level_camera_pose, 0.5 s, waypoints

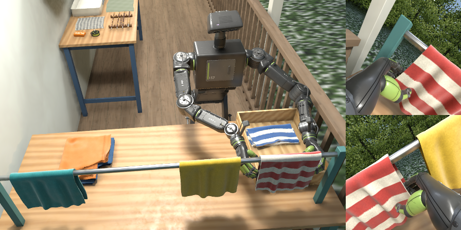R 350 1077 853, 78 36 -52, -52 -11 -85, 35, tips 15 22 125, 21 72 126, 4 72 126, -12 73 121, -28 74 109. L 554 1080 868, -66 26 -71, -72 7 70, 35, tips 15 -22 124, 21 -72 125, 4 -72 125, -12 -72 121, -28 -74 109. Base. Camera 2119, -2 66 75, 100 3 0
R587769463578536448448489415035t500500500i500500500m500500500r500500500l500500500 L638770467434526429428507570035t500500500i500500500m500500500r500500500l500500500 B500500500

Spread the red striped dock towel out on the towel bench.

R592769464580538454454489412035i501500500 L634770467427534441440509580035i500500501m500501500
